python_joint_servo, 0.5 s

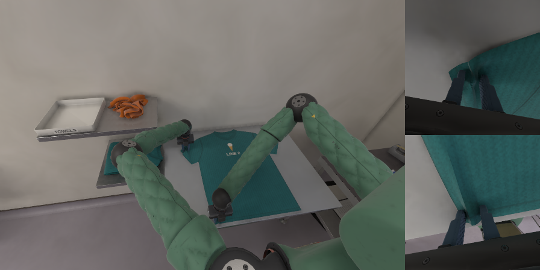R joints 101 -7 -128 118 -99 50 121, 421 192 14, 0 0 -100, 6 -100 0, 26. L joints 87 39 -112 73 94 -66 -143, 925 337 14, 0 1 -100, 6 -100 -1, 26. Torso joints 737. Base. Camera 22 332 966, 73 -9 -67, -11 -99 2
right.servo_j([1.770, -0.126, -2.228, 2.059, -1.730, 0.880, 2.120])
right.gripper.move(0.026)
left.servo_j([1.520, 0.676, -1.960, 1.271, 1.646, -1.153, -2.491])
left.gripper.move(0.026)
torso.move(0.737)
base.move(0.000, 0.000, 0.000)

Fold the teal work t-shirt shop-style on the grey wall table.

right.servo_j([1.766, -0.124, -2.229, 2.057, -1.731, 0.876, 2.117])
right.gripper.move(0.019)
left.servo_j([1.516, 0.678, -1.959, 1.269, 1.647, -1.150, -2.495])
left.gripper.move(0.019)
